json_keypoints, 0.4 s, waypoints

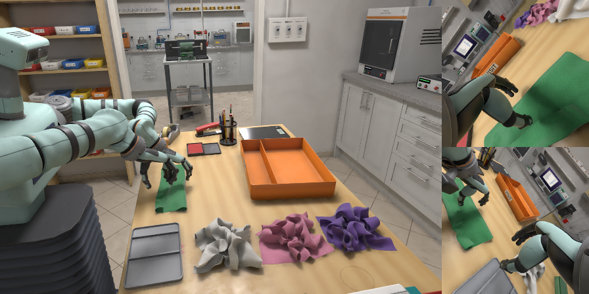R 468 -191 1050, 0 1 -100, 94 34 1, 44, tips 13 11 104, 18 68 106, 3 68 105. L 507 -1 948, 2 0 -100, -100 2 -2, 54, tips 13 -6 104, 18 -72 105, 3 -73 105. Base. Camera 555 -868 1448, 11 90 -41, 99 -13 -3
{"right": {"points": [467.8, -192.3, 1170.2, 438.2, -202.0, 1050.0, 498.4, -180.5, 1050.4], "thumb": [12.6, 11.1, 104.4], "index": [17.8, 67.7, 105.6], "middle": [3.3, 67.6, 105.2]}, "left": {"points": [503.9, -1.1, 1067.6, 469.9, -0.3, 946.8, 543.6, -1.7, 948.5], "thumb": [12.8, -6.3, 104.2], "index": [17.8, -72.3, 105.2], "middle": [3.0, -73.0, 105.4]}, "base": [0.0, 0.0, 0.000]}

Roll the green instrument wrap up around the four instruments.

{"right": {"points": [468.1, -192.6, 1170.7, 437.8, -203.3, 1050.7, 498.4, -181.4, 1050.8], "thumb": [12.7, 10.9, 104.4], "index": [17.8, 67.9, 105.6], "middle": [3.8, 68.1, 105.8]}, "left": {"points": [503.5, -0.9, 1066.0, 469.4, -0.1, 945.2, 543.5, -1.4, 947.0], "thumb": [12.9, -6.0, 104.2], "index": [17.8, -72.5, 105.2], "middle": [3.0, -73.2, 105.4]}, "base": [0.2, 0.0, 0.000]}
